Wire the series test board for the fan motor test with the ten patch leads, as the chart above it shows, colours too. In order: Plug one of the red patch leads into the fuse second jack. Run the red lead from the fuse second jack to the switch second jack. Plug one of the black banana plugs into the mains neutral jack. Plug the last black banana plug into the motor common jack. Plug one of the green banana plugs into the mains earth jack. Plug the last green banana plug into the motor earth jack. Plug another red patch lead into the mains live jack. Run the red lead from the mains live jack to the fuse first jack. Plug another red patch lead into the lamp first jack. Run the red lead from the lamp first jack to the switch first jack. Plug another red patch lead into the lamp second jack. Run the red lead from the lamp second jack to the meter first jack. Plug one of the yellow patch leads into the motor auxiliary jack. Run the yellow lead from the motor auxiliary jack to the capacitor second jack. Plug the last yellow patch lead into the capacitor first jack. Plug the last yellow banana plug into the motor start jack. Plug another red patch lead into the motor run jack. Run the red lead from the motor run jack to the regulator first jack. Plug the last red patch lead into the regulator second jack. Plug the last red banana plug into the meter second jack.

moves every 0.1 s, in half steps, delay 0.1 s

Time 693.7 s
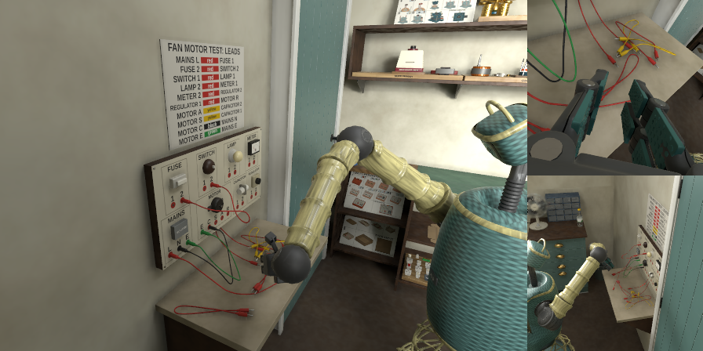C520 R511644450486559579599501516029e576562497

Re504494498
hold
hold
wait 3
R499500501
hold
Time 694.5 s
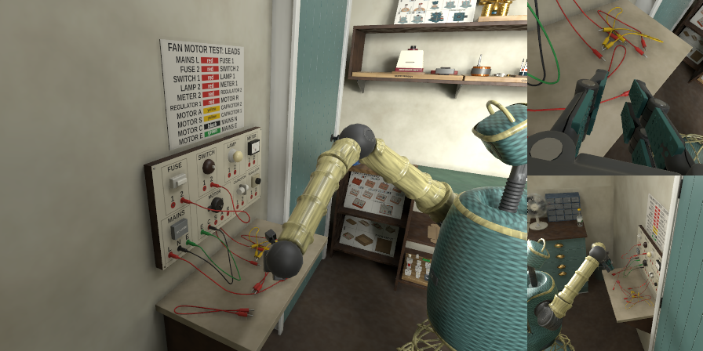C520 R512645452495562579600500507029e578560496

hold
hold
R508518515507514501504e506496470
R512538531516528501509e501508452
R515554542524540498500e483538457
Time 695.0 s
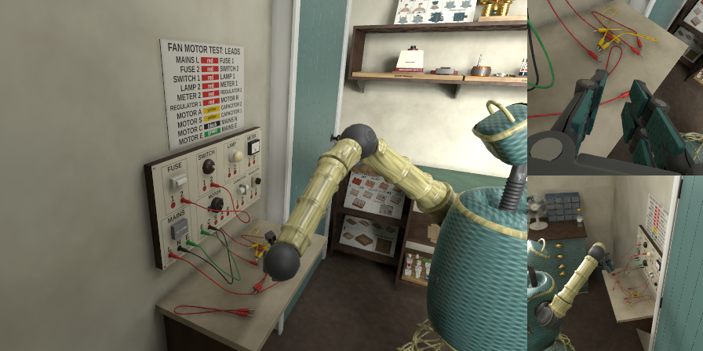C520 R513648454500559581600500500035e578560494

R517564552528546496500e465564470
R520570557530544495500e467566471
R523568552529536492500e482552452
R520550538522524494500e493534449
R509528520511510497503e499516469
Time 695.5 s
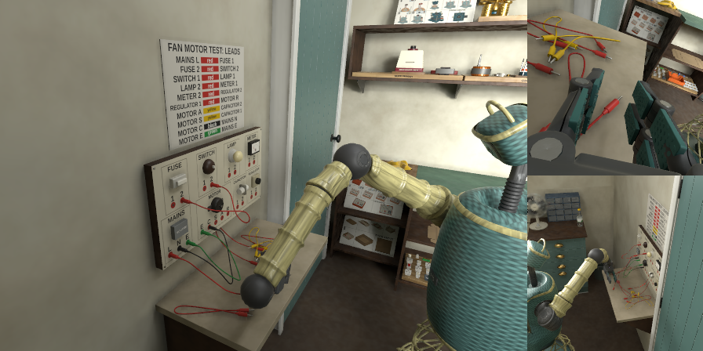C520 R519665468534536587593500464038e572573484

R502508507504502498500
R501500501
hold
hold
hold
hold
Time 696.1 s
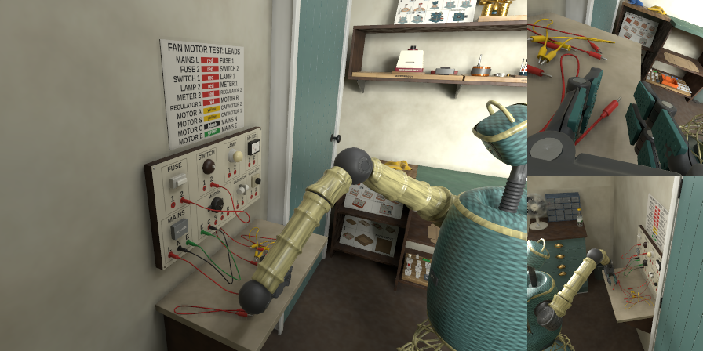C520 R519667469537532587592500461041e572575479

R503512508500500500496
R508524518500500500494
R508528521
R508524518
R505518513
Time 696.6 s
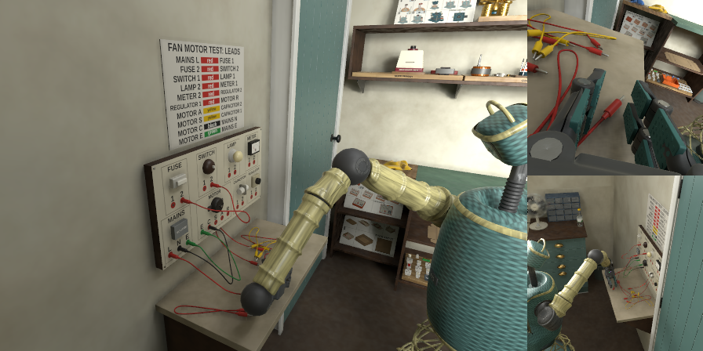C520 R520672473537532587592500461035e571576481

R502512504499500501500
R500504500
R500504500500500500465
hold
hold
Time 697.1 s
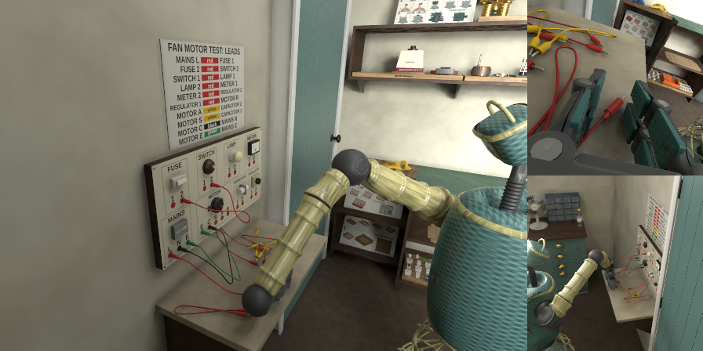C520 R521674474537532587592500461027e570577481

hold
hold
hold
hold
R501474499490492505500
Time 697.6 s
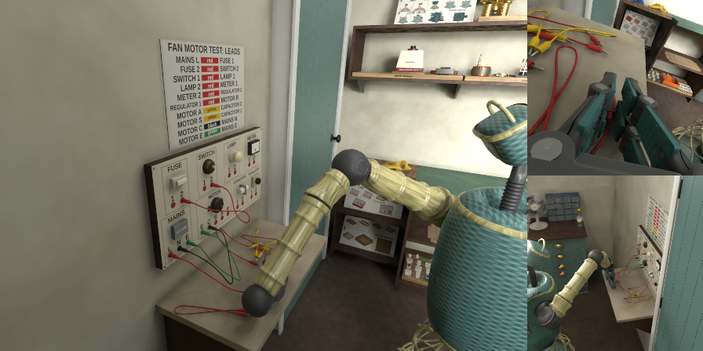C520 R521674474537532587592500461010e570577481

R501440496480482509500e535422533
R500406486475466509500e554396539
R494394475478450506500e568388536
R485390464484436502500e574392526
R476390455493426502500e577404520
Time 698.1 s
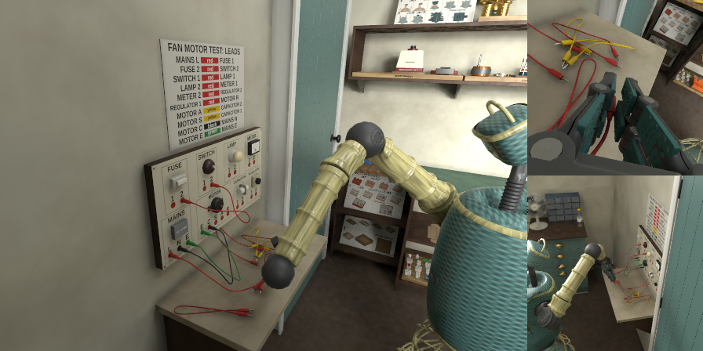C520 R520654470507549587600501491010e581557488

R466396446499426501500e570422513
R457402440503432503500e561438511
R453408436507438504500e550452506
R450410434509442505500e543462504
R446414435510448507500e534470502
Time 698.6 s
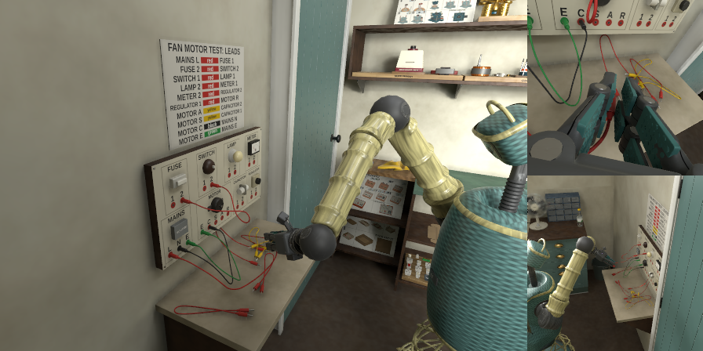C520 R509626454453547574585502553010e599537492

R439416437510450510500e527478503
R430420443509454511500e519484507
R421422456507458513500e509490511
R407428476507466513500e495500517
R398442500507476513500e481512520
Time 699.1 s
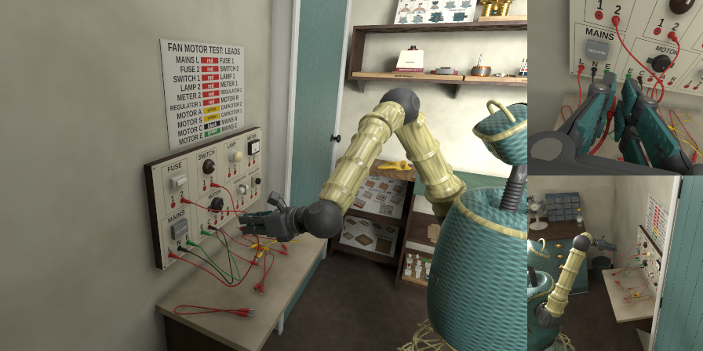C520 R493605440424537554558502581010e605532493

R392462524503484508500e468522525
R389478542502490504500e460530528
R390490553e453538527
R394500554500498500500e453542524
R412504546e458540518
